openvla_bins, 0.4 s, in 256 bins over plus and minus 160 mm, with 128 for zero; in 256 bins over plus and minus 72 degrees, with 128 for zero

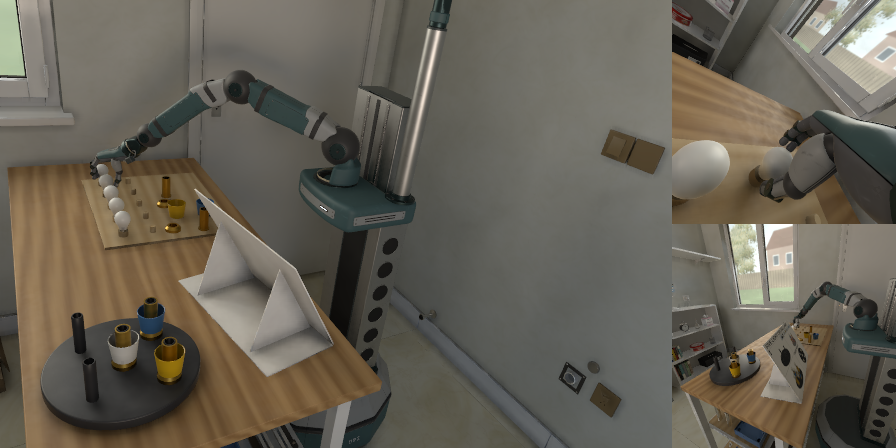R -771 -149 1685, -34 82 46, -93 -38 0, 58, tips 15 10 125, 21 83 126, 4 83 125. Base. Camera 796, 14 -88 -44

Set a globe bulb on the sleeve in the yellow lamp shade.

128 128 128 128 128 128 128 128 132 128 128 124 128 129 124 128 128 128 128
